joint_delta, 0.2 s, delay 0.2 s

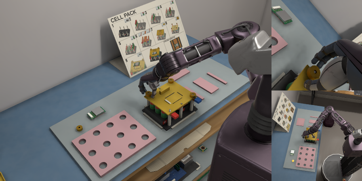R joints 104 56 -117 113 54 -56 73, 525 -210 966, 0 0 -100, 100 -3 0, 32, tips 13 17 105, 20 61 105, 5 62 106, -8 34 55, -18 33 50. Torso joints 677. Base. Camera -23 449 1708, 52 -56 -65, -75 -65 -4

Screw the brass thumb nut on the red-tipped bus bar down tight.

R498501501500493501503482t500508500i500493499m500493499l500500500 B500500500
